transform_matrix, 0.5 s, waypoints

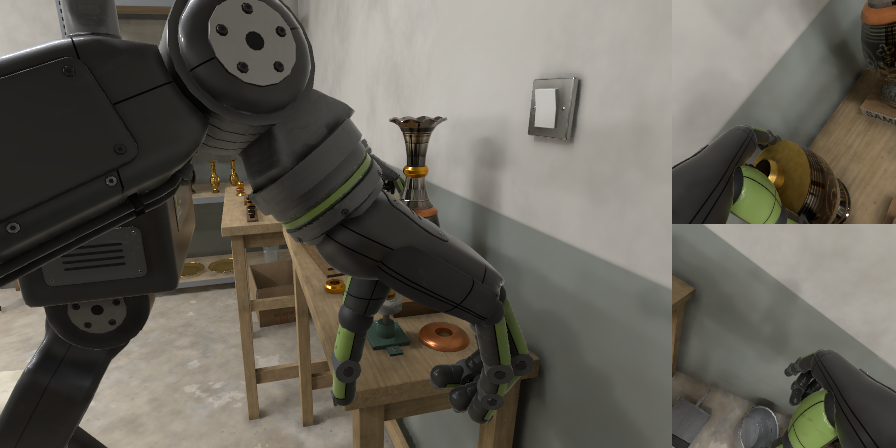R 285 -415 245, 0 0 -100, 99 -17 0, 69, tips 15 -5 125, 18 101 125, 5 57 108, -12 64 112, -25 70 111. L 541 369 148, 3 -1 -100, -92 38 -3, 95, tips 19 7 125, 23 -102 125, 3 -103 125, -11 -43 57, -22 -41 52. Base. Camera 178 -633 429, 22 93 -30, 97 -23 -2
right matrix: 0.166 0.986 0.003 0.285 0.986 -0.166 0.002 -0.415 0.002 0.003 -1.000 0.245; gripper: 0.069; thumb: 0.015 -0.005 0.125; index: 0.018 0.101 0.125; middle: 0.005 0.057 0.108; ring: -0.012 0.064 0.112; little: -0.025 0.070 0.111
left matrix: -0.381 -0.924 0.027 0.541 -0.924 0.381 -0.006 0.369 -0.005 -0.028 -1.000 0.148; gripper: 0.095; thumb: 0.019 0.007 0.125; index: 0.023 -0.102 0.125; middle: 0.003 -0.103 0.125; ring: -0.011 -0.043 0.057; little: -0.022 -0.041 0.052
base: 0.000 0.000 0.000

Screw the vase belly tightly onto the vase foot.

right matrix: 0.166 0.986 -0.001 0.286 0.986 -0.166 0.001 -0.414 0.001 -0.001 -1.000 0.245; gripper: 0.072; thumb: 0.015 -0.013 0.123; index: 0.015 0.106 0.124; middle: 0.006 0.044 0.075; ring: -0.010 0.040 0.067; little: -0.021 0.038 0.063
left matrix: -0.397 -0.918 -0.006 0.536 -0.918 0.397 0.004 0.370 -0.001 0.007 -1.000 0.128; gripper: 0.079; thumb: 0.016 -0.034 0.125; index: 0.022 -0.081 0.128; middle: 0.006 -0.082 0.126; ring: -0.010 -0.043 0.057; little: -0.021 -0.041 0.053
